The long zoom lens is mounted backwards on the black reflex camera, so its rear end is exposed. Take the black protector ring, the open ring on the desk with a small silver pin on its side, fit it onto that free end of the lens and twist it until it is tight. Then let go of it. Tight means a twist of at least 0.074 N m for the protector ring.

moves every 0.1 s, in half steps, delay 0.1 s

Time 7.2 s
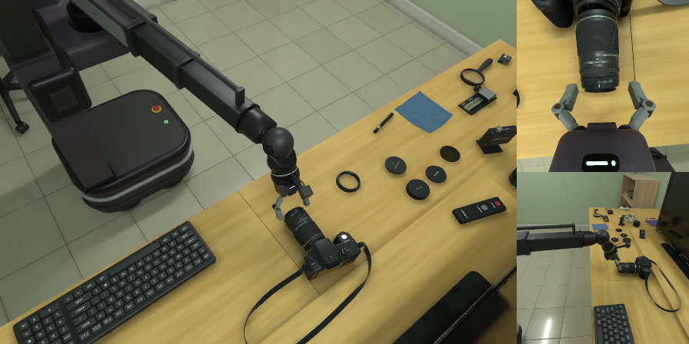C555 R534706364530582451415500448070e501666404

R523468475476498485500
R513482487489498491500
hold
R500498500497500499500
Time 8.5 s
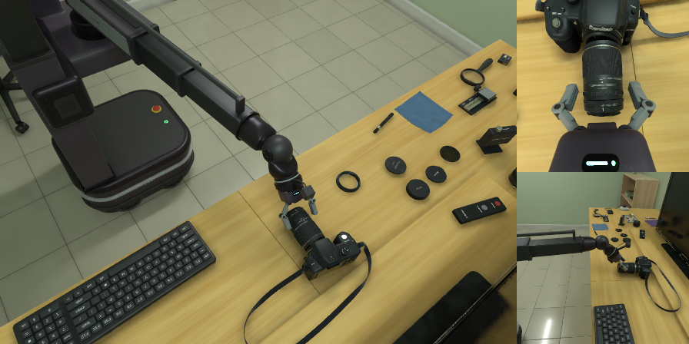C555 R538709359537571440415500447070e502673405

R500530500e498532501
Re500512500
hold
hold
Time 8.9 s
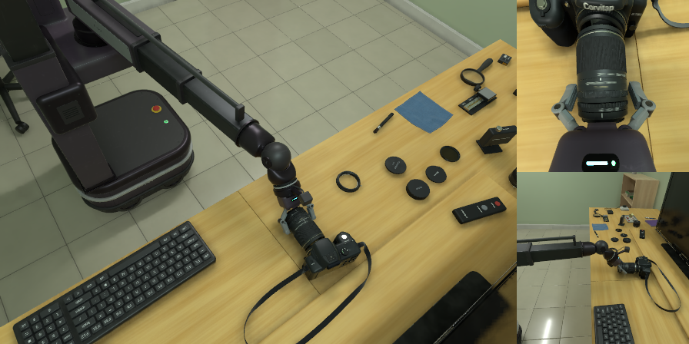C555 R538715359538570440415500447070e501680405

hold
R500500500500500500460
R500500500500500500460
R500500500500500500460
R500500500500500500490
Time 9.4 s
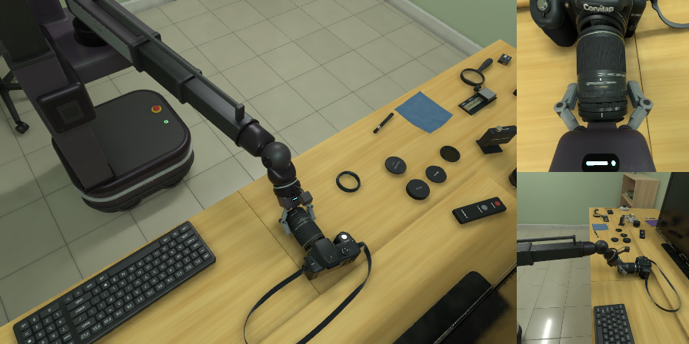C555 R538714359538571440415500447063e501680405

R501500502500500500490
R500500500500500500490
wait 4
R500496500
R500484500e500484500
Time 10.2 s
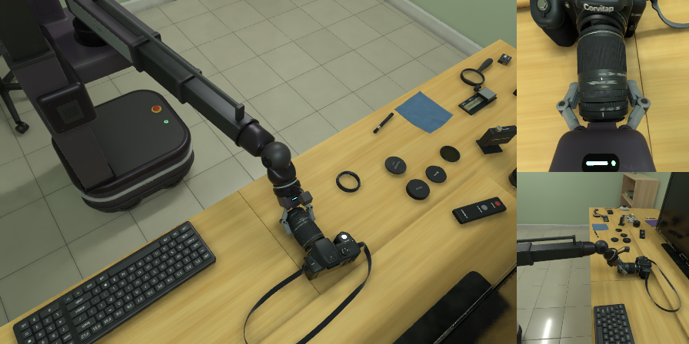C555 R538714359538570440415500447062e501680405

R500468500e500468500
R501458502e500460500
R501460502e500462500
R501472502e500474500
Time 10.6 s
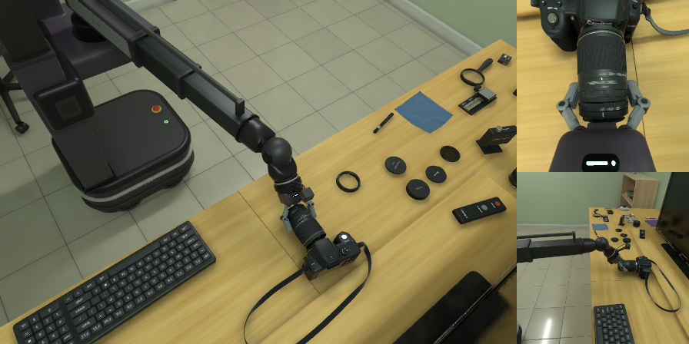C555 R538709359538571440415500447062e501674405

hold
hold
hold
hold
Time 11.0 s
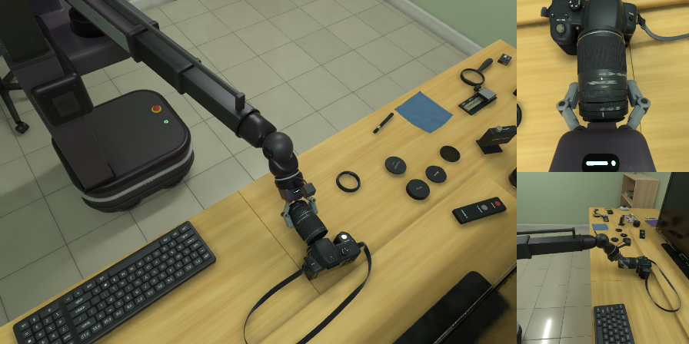C555 R538706359538571440415500447062e502671405

R498502505509510489500
R493504511518522477500
R491504518529532467500
R491504522536542458500
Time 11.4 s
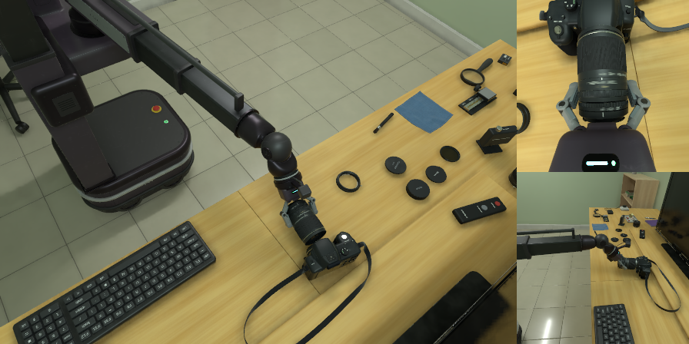C555 R537706360539571442412510454062e500671405

R488502521539546453500
R489498518538546451500
R491496516538546451500
R493492515538546451500
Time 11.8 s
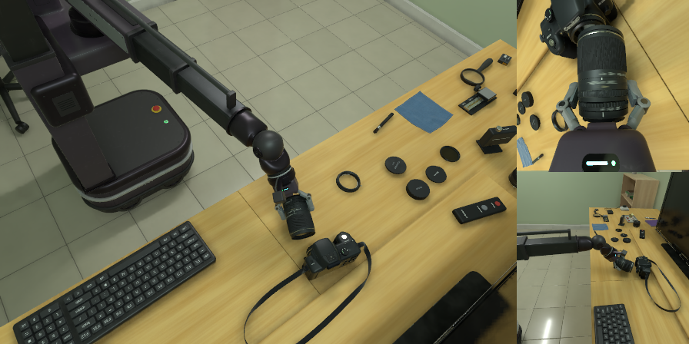C555 R535707364545573449413549493062e495671406

R493490511540546450500
R496490508542544450500
R499492504547542452500
R499492503550542455500
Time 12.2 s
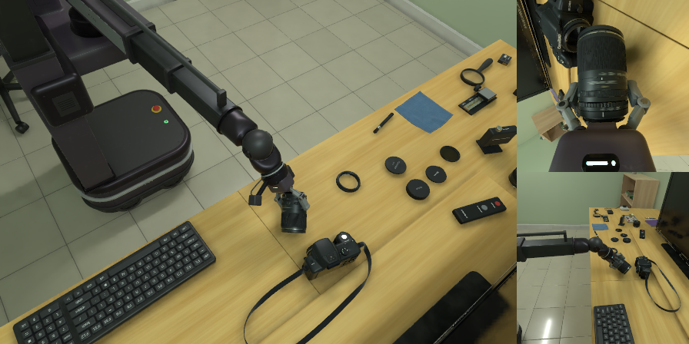C555 R534705367557569455447572544062e489671406

R498492501551542457500
R500494500554540460500
R500496500557540462500
R499494498557540463500
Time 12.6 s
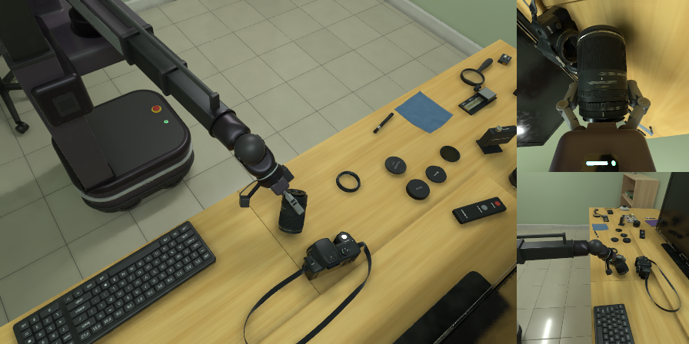C555 R534704367564567462483560578062e486671403

R499492498557538468500
R499494498555536470500
R500498500548530479500
R500504500537524490500
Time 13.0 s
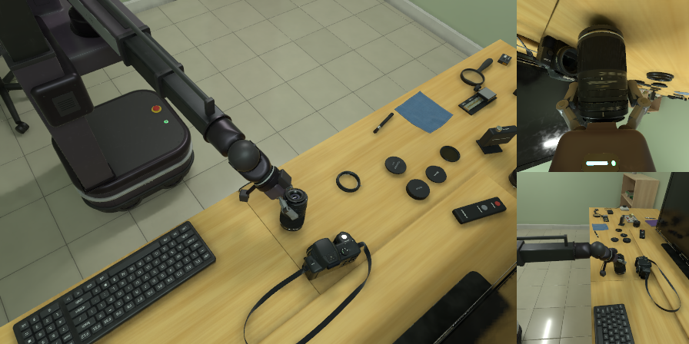C555 R534703367571564472523516596062e483671398

R500510500523514500500
R500512500515508506500
R500510500509504508500
R500508500504500507500
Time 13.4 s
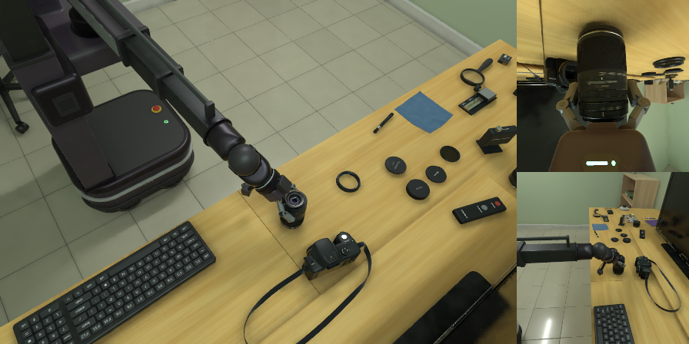C555 R534704366569568476532501595062e484671397

hold
hold
R501500502498500501510
hold
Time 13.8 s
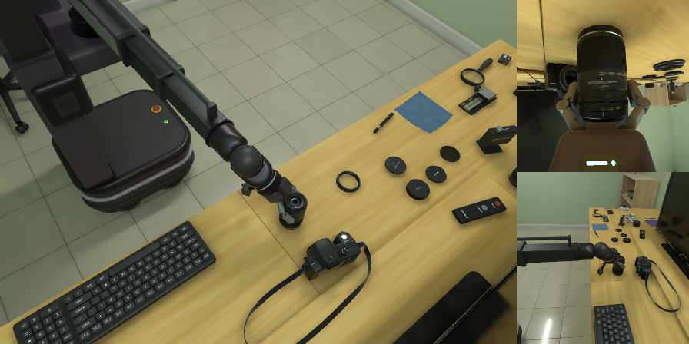C555 R534706366567571477533499595062e485671396

hold
hold
R500500500
hold
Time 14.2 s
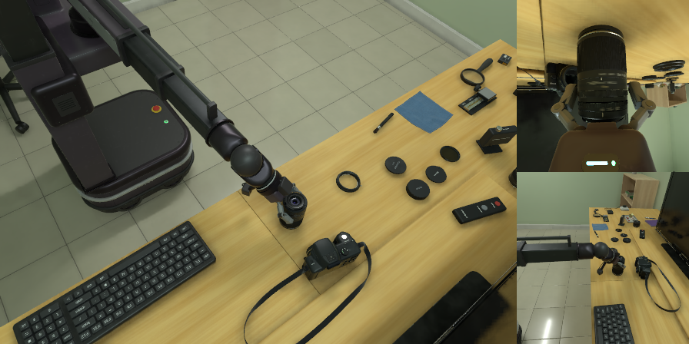C555 R534706367567571477533500595070e485671396

hold
R500494500
R500482500e500482500
R500466500e498468501
R500452500e498458501
R500448500e496456501
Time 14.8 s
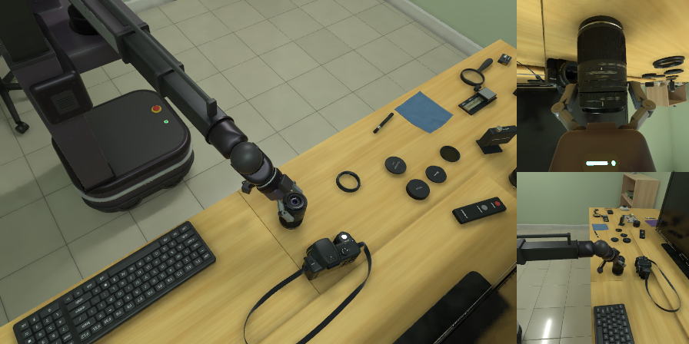C555 R534702367567571477533500595070e485667396

R500452500e500456500
R500464500e502462499
R500482500e502480499
hold
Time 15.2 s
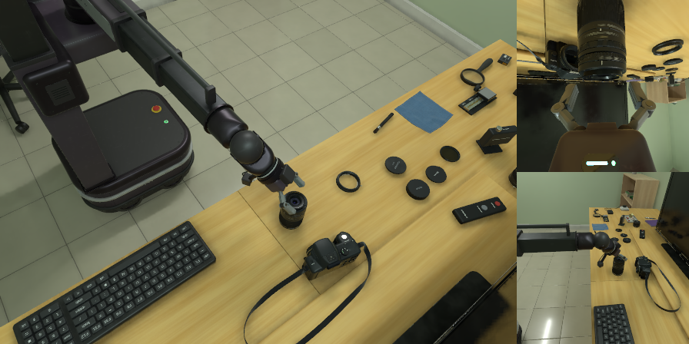C555 R534692367567571477533500595070e485657396

hold
hold
hold
R525500517496490501500
